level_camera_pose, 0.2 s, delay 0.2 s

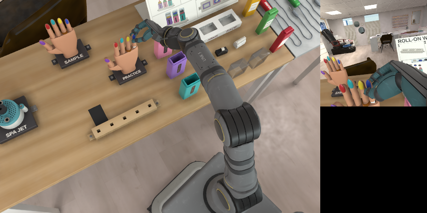R -57 844 572, -78 61 -11, -14 1 99, 10, tips 13 27 105, 18 49 106, 3 49 106. Base. Camera 1061, 3 93 36, 100 -3 0
R486711393422561489486501599010t500500500i500500500m500500500 B500500500

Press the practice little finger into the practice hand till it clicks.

R485712394421561489487500599000t500505499i500497499m500498500
